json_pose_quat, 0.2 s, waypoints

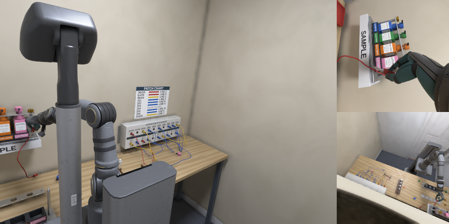R 585 146 363, 61 -14 -78, 63 69 37, 1, tips 14 31 104, 14 51 106, 6 38 53. Base. Camera -524 285 777, 70 -67 -26, -66 -74 11
{"arm": {"position": [0.585, 0.146, 0.363], "rotation": [0.324, 0.391, 0.859, 0.068], "gripper": 0.001, "thumb": [0.014, 0.031, 0.104], "index": [0.014, 0.051, 0.106], "middle": [0.006, 0.038, 0.053]}, "base": [0.000, 0.000, 0.000]}

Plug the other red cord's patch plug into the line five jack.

{"arm": {"position": [0.584, 0.147, 0.380], "rotation": [0.328, 0.425, 0.839, 0.092], "gripper": 0.000, "thumb": [0.016, 0.042, 0.100], "index": [0.015, 0.040, 0.102]}}
